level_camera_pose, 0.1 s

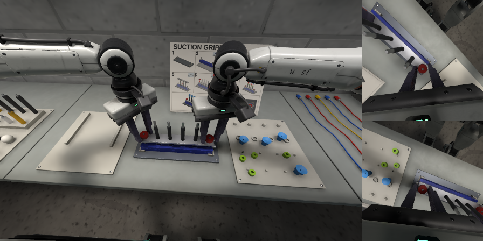R 97 370 259, 0 100 0, -99 0 -16, 37. L -129 370 275, 0 100 0, -66 0 -75, 37. Base. Head 3 47. Camera 444, 0 74 68, 100 0 0
R524593315500600500401500484037 L468593319500600500434500425037 B500500500 E500500

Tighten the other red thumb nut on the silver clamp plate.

R524592315500600500419500441037 L468593319500600500474500403037
